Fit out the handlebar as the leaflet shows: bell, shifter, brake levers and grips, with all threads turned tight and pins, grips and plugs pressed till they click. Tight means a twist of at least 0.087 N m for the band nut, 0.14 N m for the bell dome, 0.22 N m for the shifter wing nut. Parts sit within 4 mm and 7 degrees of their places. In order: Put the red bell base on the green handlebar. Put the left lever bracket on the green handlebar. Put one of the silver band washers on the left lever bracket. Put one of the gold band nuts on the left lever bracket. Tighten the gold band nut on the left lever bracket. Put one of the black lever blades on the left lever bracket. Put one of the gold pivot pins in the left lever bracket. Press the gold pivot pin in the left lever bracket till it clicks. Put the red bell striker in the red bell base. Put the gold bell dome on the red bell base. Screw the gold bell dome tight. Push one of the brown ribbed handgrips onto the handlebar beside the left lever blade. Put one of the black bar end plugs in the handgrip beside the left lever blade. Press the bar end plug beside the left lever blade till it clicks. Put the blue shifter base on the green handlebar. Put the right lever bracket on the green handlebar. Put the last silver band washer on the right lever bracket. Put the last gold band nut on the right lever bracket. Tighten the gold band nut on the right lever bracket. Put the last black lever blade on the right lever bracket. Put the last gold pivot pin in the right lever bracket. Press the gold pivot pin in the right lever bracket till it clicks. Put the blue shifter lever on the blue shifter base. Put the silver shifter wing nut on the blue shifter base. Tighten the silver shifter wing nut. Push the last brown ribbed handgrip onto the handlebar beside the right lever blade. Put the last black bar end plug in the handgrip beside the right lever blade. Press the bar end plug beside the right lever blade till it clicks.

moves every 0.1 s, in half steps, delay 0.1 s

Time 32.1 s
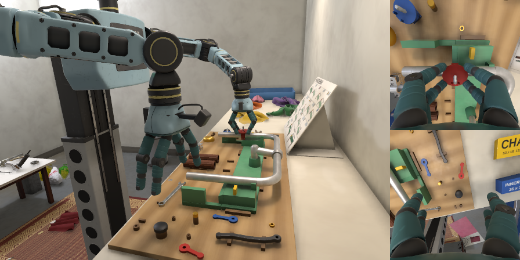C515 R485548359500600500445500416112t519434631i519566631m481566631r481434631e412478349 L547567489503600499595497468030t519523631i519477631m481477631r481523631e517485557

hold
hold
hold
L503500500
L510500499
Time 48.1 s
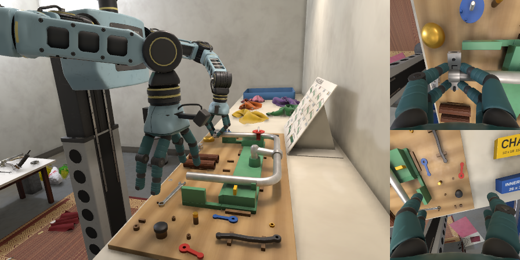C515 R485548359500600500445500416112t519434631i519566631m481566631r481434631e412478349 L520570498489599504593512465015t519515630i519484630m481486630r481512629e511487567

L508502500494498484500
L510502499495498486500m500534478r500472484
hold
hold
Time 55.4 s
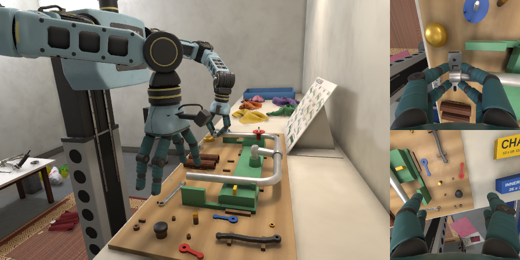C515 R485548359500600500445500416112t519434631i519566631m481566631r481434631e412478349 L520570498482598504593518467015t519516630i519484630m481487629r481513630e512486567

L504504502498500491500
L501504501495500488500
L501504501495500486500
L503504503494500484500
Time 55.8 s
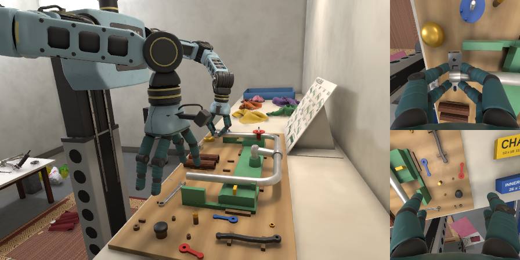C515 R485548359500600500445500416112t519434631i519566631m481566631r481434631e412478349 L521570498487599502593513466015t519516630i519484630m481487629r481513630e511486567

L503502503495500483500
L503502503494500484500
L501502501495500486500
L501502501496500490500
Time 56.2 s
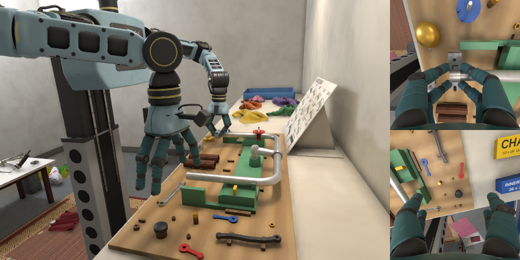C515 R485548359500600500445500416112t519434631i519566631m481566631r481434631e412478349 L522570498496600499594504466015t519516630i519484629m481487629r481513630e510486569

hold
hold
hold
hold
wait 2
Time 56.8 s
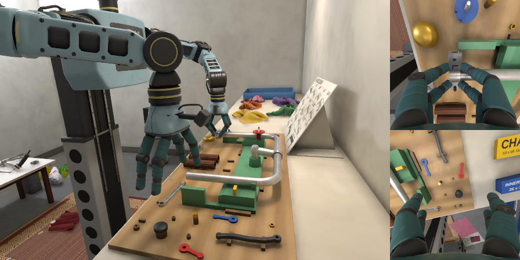C515 R485548359500600500445500416112t519434631i519566631m481566631r481434631e412478349 L522570498499600498594500466015t519516630i519484629m481487629r481513630e509486570

hold
L507500502
L517500498
L531500493
L543502488
L556500484
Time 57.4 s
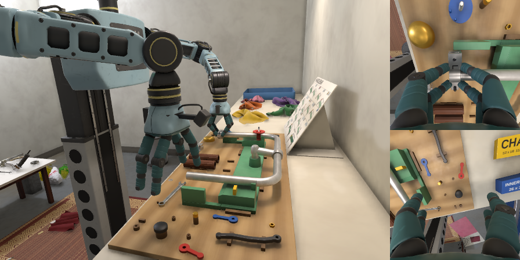C515 R485548359500600500445500416112t519434631i519566631m481566631r481434631e412478349 L525570497499600498594501466015t519516630i519484629m481487629r481513630e510486569

L566500480
L580500475t499478488i500536479r500471480
L572500478
L565500482
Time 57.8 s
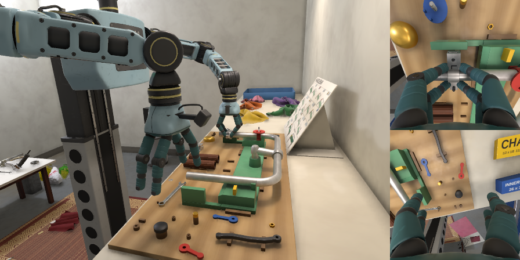C515 R486548359500600500445500416112t519434631i519566631m481566631r481434631e412478349 L535571493498600499594501466015t519514630i519482630m481485630r481511630e513487564

L556500484
L549500485
L543500488
L533500492
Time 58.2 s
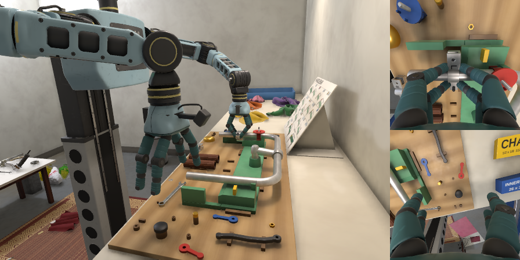C515 R485548359500600500445500416112t519434631i519566631m481566631r481434631e412478349 L544570490499600498594501466015t518514630i519482630m481485630r481510630e516488559

L523500495
hold
hold
hold
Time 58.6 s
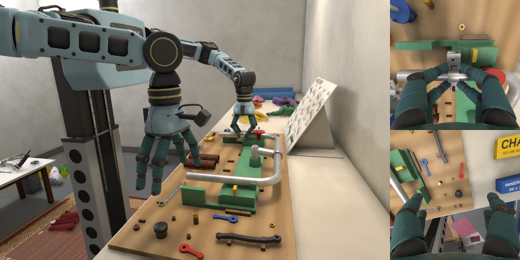C515 R485548359500600500445500416112t519434631i519566631m481566631r481434631e412478349 L547570489499600498594501466015t518514630i519482630m481485630r481510630e517488556

hold
Lt500483492i500528487m500527486r500476486
Lt500494497i500510496m500510496r500491496
Lt500501500i500499500m500499500r500501500
Lt500503500i500497500m500497500r500503500
Lt500503500i500497500m500497500r500503500
L500502503
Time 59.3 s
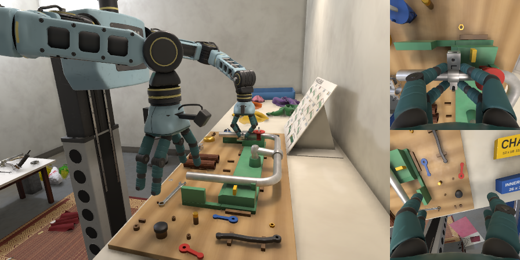C515 R485548359500600500445500416112t519434631i519566631m481566631r481434631e412478349 L548570489499600498594500466020t518516630i519480630m481482630r481513630e517488556

hold
Li500503500
L499502501499500499500
L497500503496500490500e501490501
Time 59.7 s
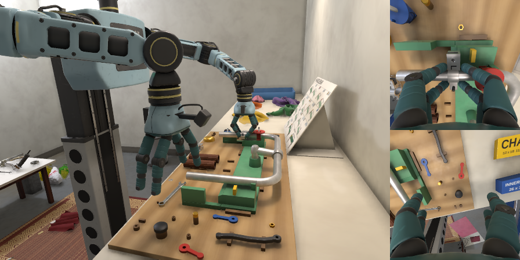C515 R485548359500600500445500416112t519434631i519566631m481566631r481434631e412478349 L548570489499600498594500466023t518518630i519479630m481481630r481514630e517488556

L496498504493500477500
L493496507487498453500
L488494508482496435500
L487492506476496430500
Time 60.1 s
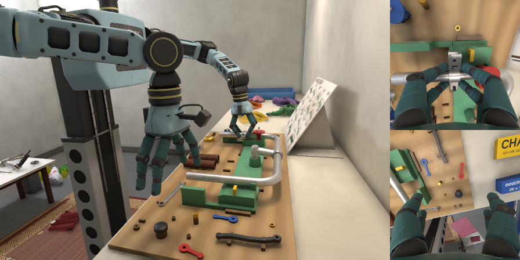C515 R485548359500600500445500416112t519434631i519566631m481566631r481434631e412478349 L548570489515599495593484467021t518518630i519481630m481481630r481515630e516487560

L490492504476498432500
L499494499480500448500
L509496495486500467500
L516498494491500481500
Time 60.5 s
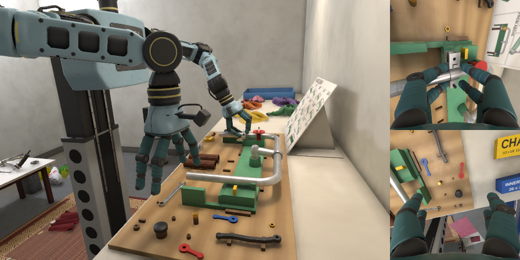C515 R485548359500600500445500416112t519434631i519566631m481566631r481434631e412478349 L547568489547587484582451472021t518518630i519481630m481480630r481515630e510488568

L517500495
L511498498m500501500
L506494500500500500500
L498482504501500504500i500500499
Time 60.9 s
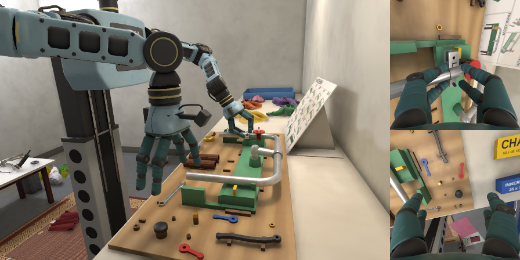C515 R485548359500600500445500416112t519434631i519566631m481566631r481434631e412478349 L550568488551584482579446473021t518518630i519481630m481481630r481515630e510490568

L496470504504500510500
L497460506509500524500r500501500
L501456504515500543500t500502501i500499501m500499501r500505501e528460466
L504458502521500562500i500498502m500498501r500506501
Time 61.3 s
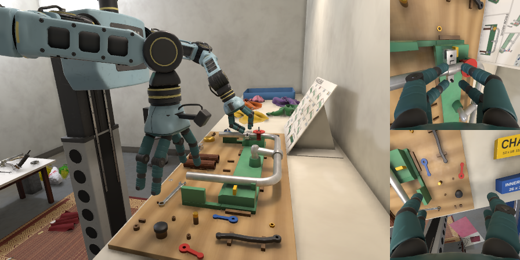C515 R485548359500600500445500416112t519434631i519566631m481566631r481434631e412478349 L550563488545588485583453472021t518518630i519481629m481481630r481515630e510487569

L506462497525500575500t500502501
L503468494522500569500t500502500m500498500
L500474494516502556500i500499500r500502500
L497484497508502536500t500501500
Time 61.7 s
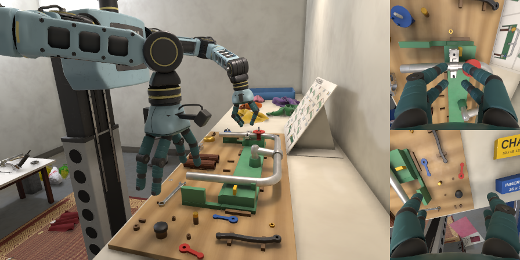C515 R486548359500600500445500416112t519434631i519566631m481566631r481434631e412478349 L550558489511599497594488469026t518521631i519479631m481479631r481520631e515482562

L497492500
hold
hold
hold
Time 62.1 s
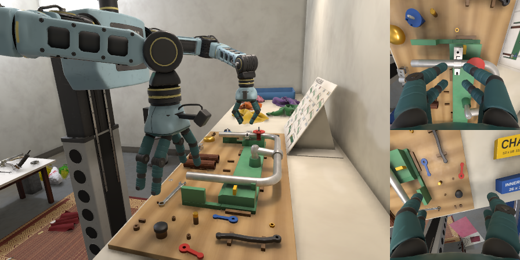C515 R485548359500600500445500416112t519434631i519566631m481566631r481434631e412478349 L550556488500600500595500468027t518522631i519479631m481479631r481521631e517481557

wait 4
Lt500502501i500497501m500498501r500502501
Lt500513503i500487503m500487503r500513503
Lt500527503i500471503m500471503r500529503
Lt500537500i500462500m500462500r500538500
Lt500529497i500467497m500467497r500533497
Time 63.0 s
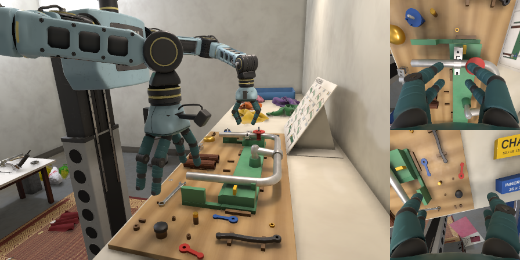C515 R485548359500600500445500416112t519434631i519566631m481566631r481434631e412478349 L550556488500600500595500468052t518535634i519467634m481467634r481533634e518481557

Lt500518496
hold
hold
hold
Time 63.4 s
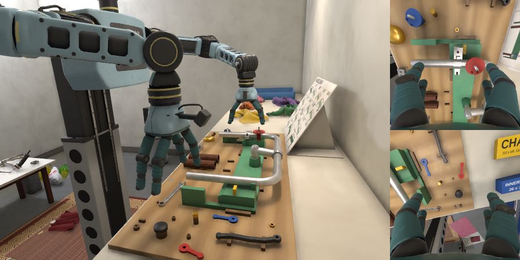C515 R485548359500600500445500416112t519434631i519566631m481566631r481434631e412478349 L550556488500600500595500468112t518565631i519435632m481435631r481565631e518481557

L492500497500508500500t500487501i500511500m500512500r500488500
L482498489500518500500
L464494476500534500500t500488500i500511500m500511500r500489500
L449492465500550500500t500490499i500510499m500510499r500489499
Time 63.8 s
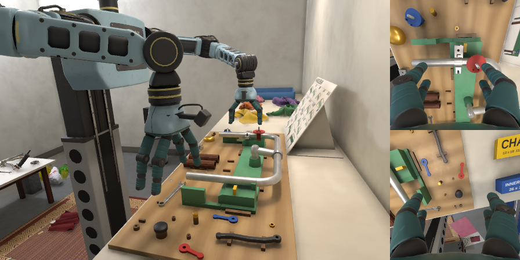C515 R485548359500600500445500416112t519434631i519566631m481566631r481434631e412478349 L548556487500600500593500463094t518554632i519444632m481444632r481556631e518481557

L437490458500562500500t500490496i500510499m500511499r500489498
L430490453501568501500t500489490i500511496m500511494r500489493
L426490449501572501500t500483482i500512488m500513487r500486486
L424490447501574501500t500485484i500517482m500516482r500484483
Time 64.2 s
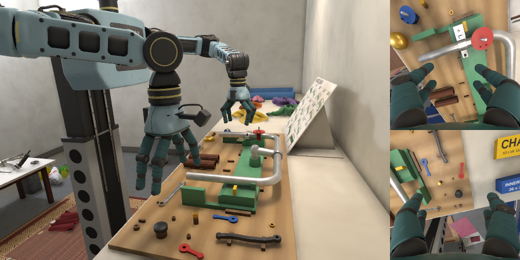C515 R485548359500600500445500416112t519434631i519566631m481566631r481434631e412478349 L539554480500600501575501434068t518540625i519456629m481457628r481542627e519481554

L423492448500574500500t500489489i500514484m500513485r500487486e517494444
L423494448500574500500t500491494i500511488m500510489r500491490e517490438
L424496450499574501500t500491497i500509493m500509494r500492494
L424498447500574503500t500497499i500508497m500509497r500491497
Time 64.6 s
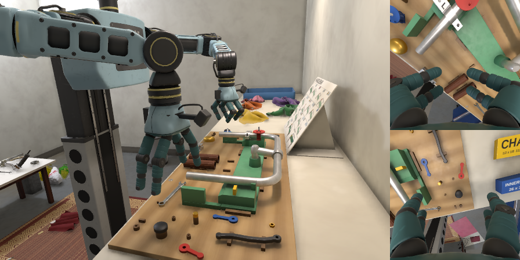C515 R485548359500600500445500416112t519434631i519566631m481566631r481434631e412478349 L527553471500600501543501410035t519524610i519473612m481473611r481527611e521480548

L423500448500576503500t500499499i500502499m500502499r500498499
L423500448500576503500t500493497i500506496m500506496r500494496
L423500448500574503500t500497500i500504499m500504499r500496499
L423502448500574503500t500495497i500510495m500510495r500490495
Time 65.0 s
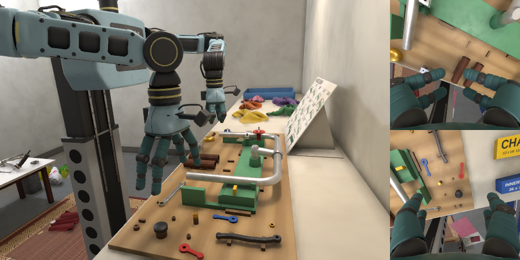C515 R485548359500600500445500416112t519434631i519566631m481566631r481434631e412478349 L515552462500600502503502400022t519517608i519479608m481480608r481520608e523480539

L424502447500574503500t500501501i500502501m500501501r500499501
L424502447499574501500
L424504447499574501500t500502502
L424508450499574501500
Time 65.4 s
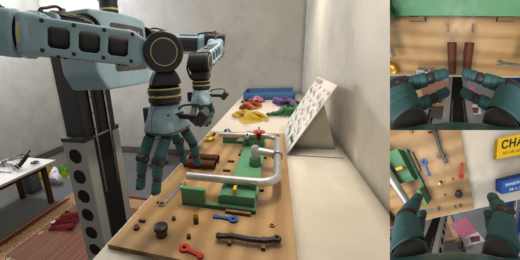C515 R485548359500600500445500416112t519434631i519566631m481566631r481434631e412478349 L503552453500600503463502407018t519517608i519483608m481483608r481517608e523480528

L424514450500574503500
L426518451500574503500
L427522450500572503500
L427522450500572503500
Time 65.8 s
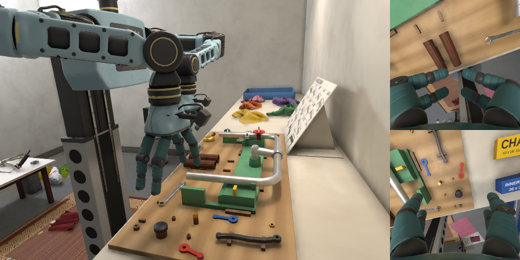C515 R485548359500600500445500416112t519434631i519566631m481566631r481434631e412478349 L491554445500600504429502430019t519518609i519483609m481482609r481518609e522482516

L427524450498572504500
L429526452497570503500
L437536458497560503500
L448546467499550501500
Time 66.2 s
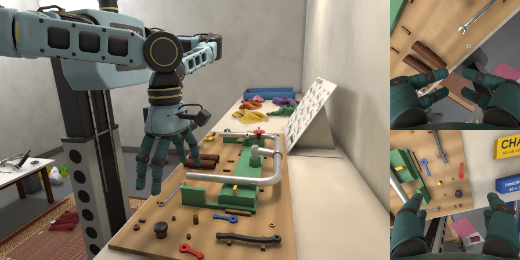C515 R485548359500600500445500416112t519434631i519566631m481566631r481434631e412478349 L480558436499600504407501462019t519518609i519483609m481482609r481518609e517484503

L464562479499534501500
L479574489
L489582497
L497582503
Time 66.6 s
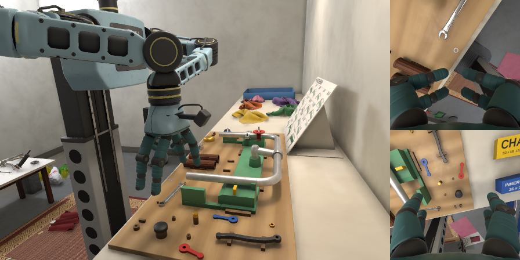C515 R485548359500600500445500416112t519434631i519566631m481566631r481434631e412478349 L475568432499600504402500480019t519518609i519483609m481482609r481518609e513489496

L498570504
L498552504
L498532504
L498516504
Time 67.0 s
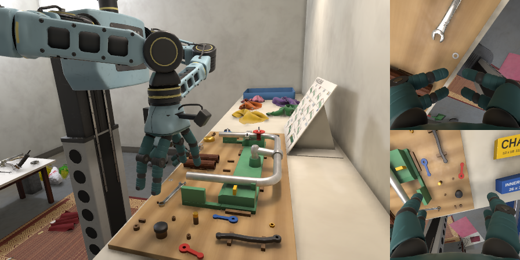C515 R485548359500600500445500416112t519434631i519566631m481566631r481434631e412478349 L474578432499600504402500480019t519518609i519483609m481482609r481518609e510494494

hold
hold
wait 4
L500508500
L500514497
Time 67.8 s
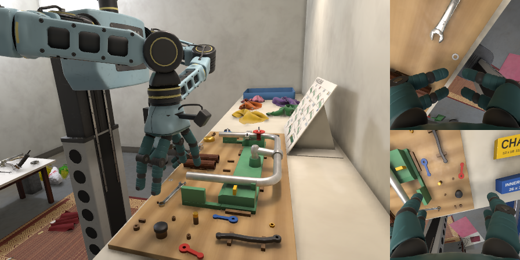C515 R485548359500600500445500416112t519434631i519566631m481566631r481434631e412478349 L474580432499600503402500480019t519518609i519483609m481482609r481518609e510495494

L502526493
L502534490
L500538492
L499536493
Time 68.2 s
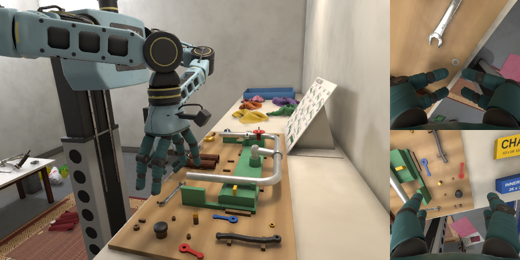C515 R485548359500600500445500416112t519434631i519566631m481566631r481434631e412478349 L475584430499600504402500480019t519518609i519483609m481482609r481518609e508497493

L499528496
L500520500
hold
hold
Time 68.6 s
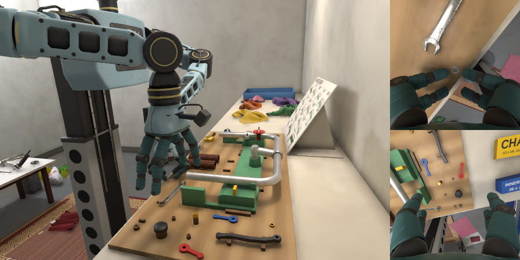C515 R485548359500600500445500416112t519434631i519566631m481566631r481434631e412478349 L475588429499600504402500480019t519518609i519483609m481482609r481518609e506500492

hold
Lt500495500i500505500m500505500r500496500
hold
Lt500495500r500495500
Lt500495500i500504500m500505500r500496500
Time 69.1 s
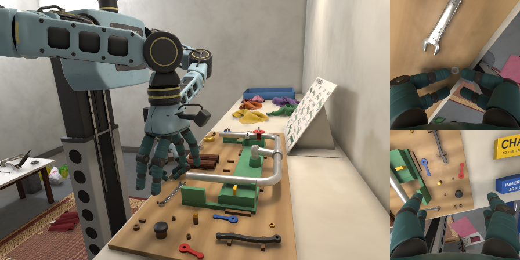C515 R485548359500600500445500416112t519434631i519566631m481566631r481434631e412478349 L475588429499600503402500480012t519514609i519486609m481485609r481515609e506500492

Lt500496501i500504501r500496501
Lt500496501i500504501m500505501r500496501
Lt500495500i500504500m500505500r500495500
Lt500501500i500499500m500505500r500495500
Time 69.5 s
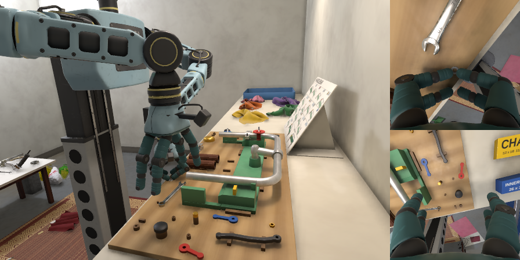C515 R485548359500600500445500416112t519434631i519566631m481566631r481434631e412478349 L475588429499600503402500480004t519509609i519489609m481490609r481511609e506500492

Lm500504500r500495500
Lt500498498i500503498m500501499r500499499
Lt500496498i500505498m500503497r500498497
Li500505498
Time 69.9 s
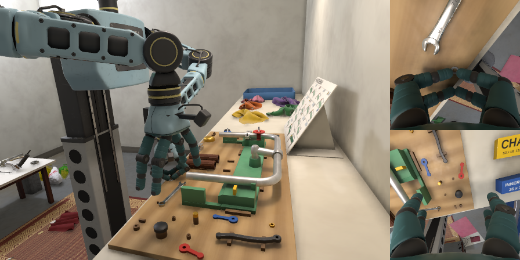C515 R485548359500600500445500416112t519434631i519566631m481566631r481434631e412478349 L475588429499600503402500480004t519510609i519489609m481493610r481507610e506500492

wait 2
L500500503i500505497
L501494504
L508486509500492500500
L518474516500482500500
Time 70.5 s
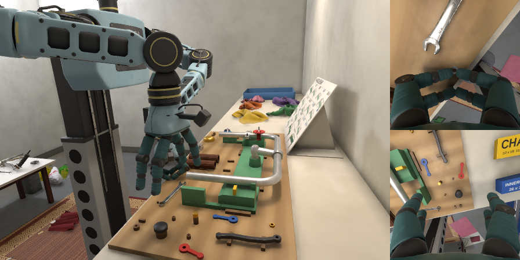C515 R485548359500600500445500416112t519434631i519566631m481566631r481434631e412478349 L475587429499600503402500480004t519509609i519489609m481494608r481507608e506500492

L541464530499460499500
L562456544499440499500
L582452557499420499500
L596450567499408499500
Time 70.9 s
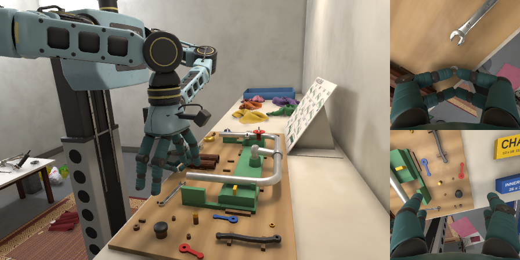C515 R485548359500600500445500416112t519434631i519566631m481566631r481434631e412478349 L482582434499600502409500459004t519509609i519489609m481494608r481507608e511497497

L603454571501402499500
L604462573501398499500
L606474574500396500500
L606482574500396500500
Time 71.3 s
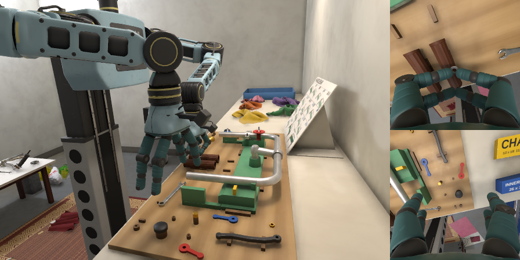C515 R485548359500600500445500416112t519434631i519566631m481566631r481434631e412478349 L498574444499600501443500418004t519509609i519489609m481494608r481507608e519492512

L606488574500396500500
L606490574500398500500
L606492574500398500500
L606492574500398500500
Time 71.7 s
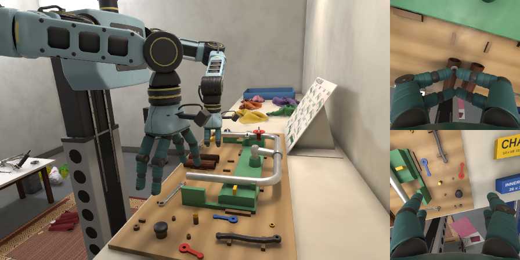C515 R485548359500600500445500416112t519434631i519566631m481566631r481434631e412478349 L515572455498600499496499400004t519509609i519489609m481494608r481507608e522490528

L606492574500396500500e499488552
L606492574501398501500
L602490570501402501500
L595488565501408501500
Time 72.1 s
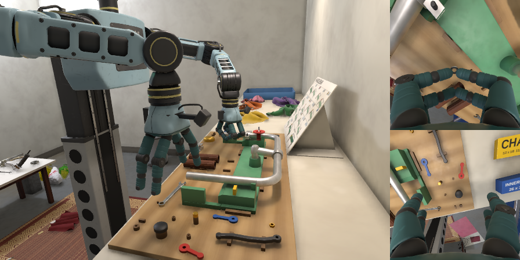C515 R485548359500600500445500416112t519434631i519566631m481566631r481434631e412478349 L531570467498600498550500414004t519509609i519489609m481494608r481507608e521489540

L577490554500424500500
L556492541500444500500
L534494526500466500500
hold
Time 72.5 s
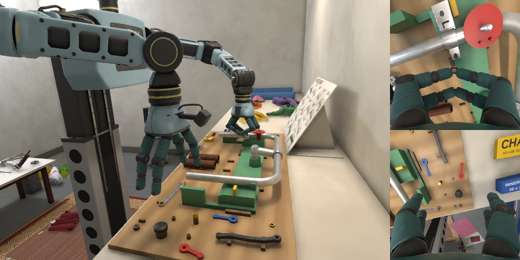C515 R485548359500600500445500416112t519434631i519566631m481566631r481434631e412478349 L543569474498600497580500441004t519509609i519489609m481494608r481507608e520488546

hold
hold
hold
hold
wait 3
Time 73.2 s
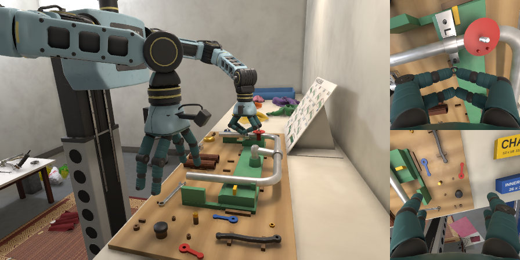C515 R485548359500600500445500416112t519434631i519566631m481566631r481434631e412478349 L545568475498600498583500444004t519509609i519489609m481494608r481507608e520488546

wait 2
L500502506
L502504509
L505506512
L508508515
L506510513
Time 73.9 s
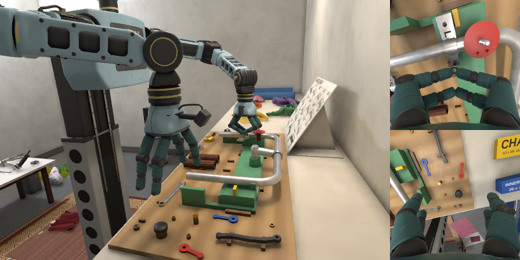C515 R485548359500600500445500416112t519434631i519566631m481566631r481434631e412478349 L546569476498600498583500444004t519509609i519489609m481494608r481507608e520488547

L505510509
L503512506
L500512503
L498512504
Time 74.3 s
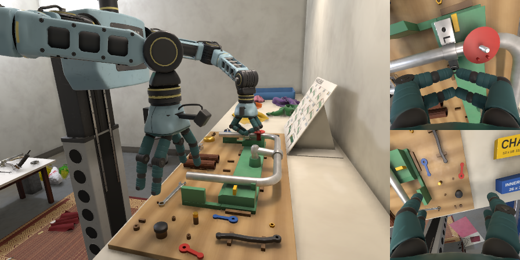C515 R485548359500600500445500416112t519434631i519566631m481566631r481434631e412478349 L547570477498600498583500444004t519509609i519489609m481494608r481507608e520488547

L498512504
L498512504
L500510503
L499508501
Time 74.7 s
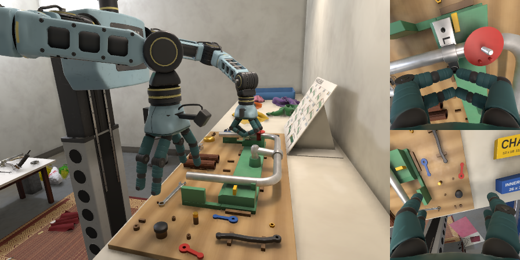C515 R485548359500600500445500416112t519434631i519566631m481566631r481434631e412478349 L546572478498600498583500444004t519509609i519489609m481494608r481507608e520489547

hold
hold
hold
Lt500497499i500506496
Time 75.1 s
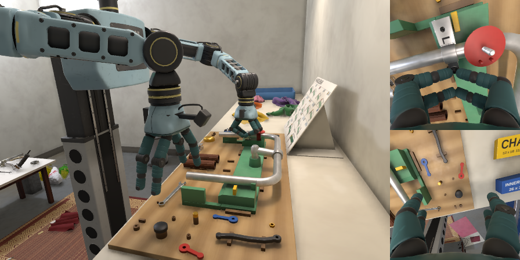C515 R485548359500600500445500416112t519434631i519566631m481566631r481434631e412478349 L546572477498600498583500444004t519509609i519489609m481494608r481507608e520490547

hold
hold
hold
hold
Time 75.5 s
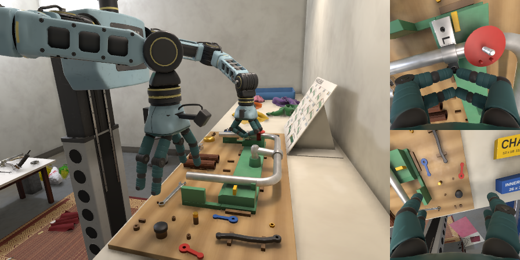C515 R485548359500600500445500416112t519434631i519566631m481566631r481434631e412478349 L546572477498600498583500444004t519509610i519489609m481494608r481507608e520490547

hold
Lt500498499i500503498m500501499r500499499
Lt500500499i500500501m500500499r500501500
Lt500502500i500498500m500498500r500502500
Lt500505500i500495500m500496500r500504500
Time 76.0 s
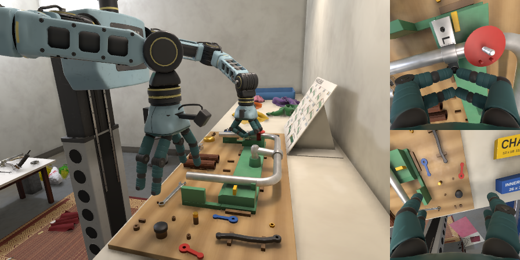C515 R485548359500600500445500416112t519434631i519566631m481566631r481434631e412478349 L546572477498600498583500444004t519509610i519489610m481494608r481508608e520490547

Lt500506500i500494499m500493500r500506500
Li500498500m500494501
Lt500501500m500495501r500503501
Li500501500r500502501
